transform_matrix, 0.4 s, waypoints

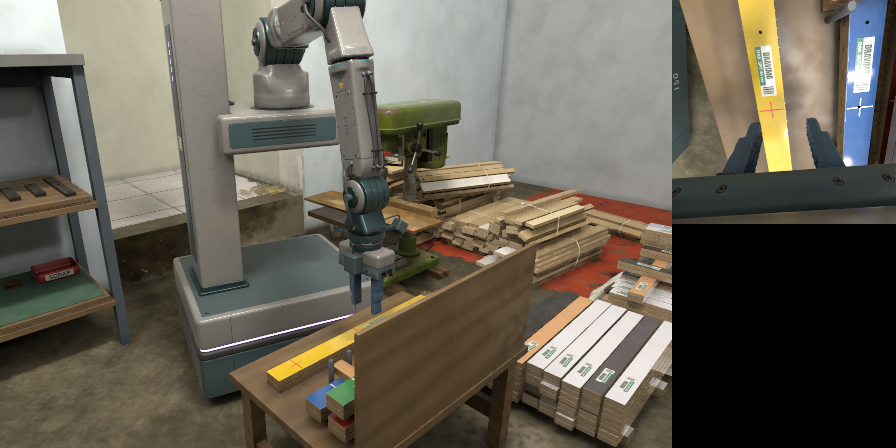R 55 -484 361, 0 -2 -100, 28 -96 2, 46. Base. Camera -356 -1255 831, 39 86 -33, 91 -42 -1
matrix: 0.960 0.280 -0.001 0.055 0.280 -0.960 -0.018 -0.484 -0.006 0.017 -1.000 0.361; gripper: 0.046
base: 0.000 0.000 0.000

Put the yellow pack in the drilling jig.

matrix: 0.958 0.286 -0.005 0.049 0.286 -0.958 -0.007 -0.468 -0.006 0.005 -1.000 0.358
